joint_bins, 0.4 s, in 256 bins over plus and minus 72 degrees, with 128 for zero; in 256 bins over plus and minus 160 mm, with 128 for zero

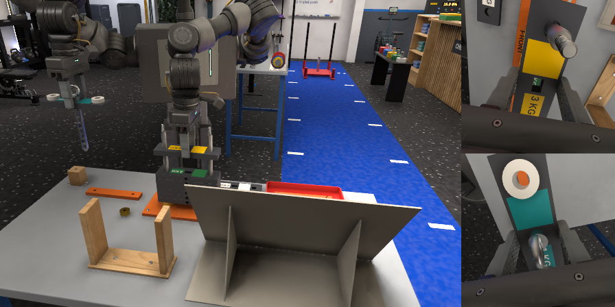R joints 147 44 -128 122 -75 35 90, 425 -336 326, 0 0 -100, 93 -36 0, 50. L joints 116 -10 -116 79 -64 31 69, 523 -47 203, 0 0 -100, 93 -36 0, 50. Torso joints 774. Base. Camera 1349 -108 591, -88 19 -44, 21 98 1

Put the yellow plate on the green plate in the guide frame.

128 128 128 128 128 128 128 92 119 127 124 129 132 120 130 92 129 128 128 128
